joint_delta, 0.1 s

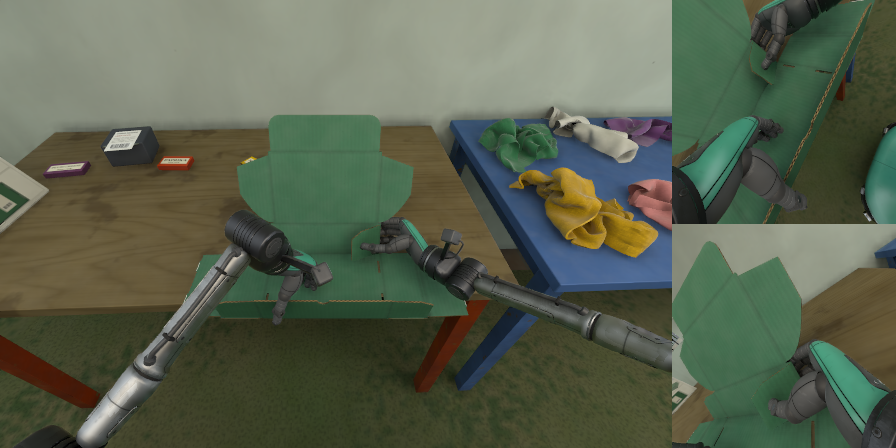R joints 46 42 -75 73 41 20 96, 587 -92 834, 21 95 -24, 98 -20 5, 33, tips 15 16 124, 21 65 125, 4 62 125, -12 62 122, -28 63 109. L joints 25 15 -33 104 22 -91 6, 437 62 815, -24 16 -96, -81 51 29, 96, tips 15 9 123, 21 -105 124, 4 -106 126, -13 -107 122, -28 -104 102. Torso joints 279. Base. Head -2 40. Camera 120 -3 1336, 71 -3 -71, -3 -100 0

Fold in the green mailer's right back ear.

R514496483493497502522471t503533491i500494497m500501498r500502500l500503500 L509493496466508489493499t499498500i500500500m501489499l500500500 B500500500
